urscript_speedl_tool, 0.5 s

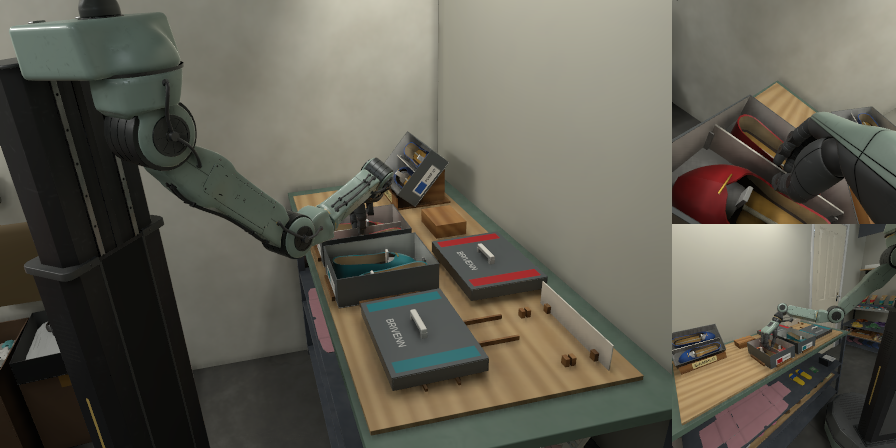R 22 688 1478, -4 99 10, -19 -10 98, 12, tips 19 41 149, 30 72 150, 8 71 150, -13 49 73. Base. Camera 767, -3 41 91, 100 7 0

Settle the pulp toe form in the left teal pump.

speedl(in_tool([-0.007, -0.001, -0.083, -0.04, -0.02, 0.27]), a=5)
rq_move(229)
set_thumb([0.000, 0.003, 0.000])
set_index([0.000, -0.002, 0.000])
set_middle([0.000, 0.000, 0.000])
set_ring([0.000, 0.000, 0.008])
set_base([0.000, 0.000, 0.000])
